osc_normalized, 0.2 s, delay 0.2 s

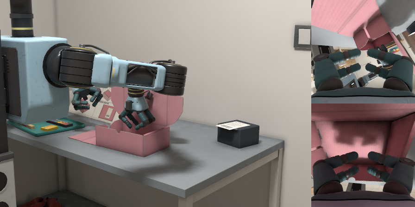R 478 -35 73, 8 6 -99, 11 -99 -5, 17, tips 19 -17 109, 19 17 109, -19 17 109, -19 -17 109. L 463 212 124, -15 -77 -62, 80 -46 38, 11, tips 19 15 107, 19 -12 106, -19 -13 106, -19 13 106. Base. Camera -595 -1122 485, 72 67 -20, 68 -73 0

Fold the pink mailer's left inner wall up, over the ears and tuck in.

[0.000, 0.000, 0.000, 0.000, 0.000, 0.000, 0.68, 0.000, 0.000, 0.000, 0.000, 0.000, 0.000, 0.000, 0.000, 0.000, 0.000, 0.000, 0.000, -0.001, 0.072, -0.163, 0.195, -0.217, -0.219, 0.70, 0.000, 0.000, 0.000, 0.000, 0.000, 0.000, 0.000, 0.000, 0.000, 0.000, 0.000, 0.000, 0.000, 0.000, 0.000]
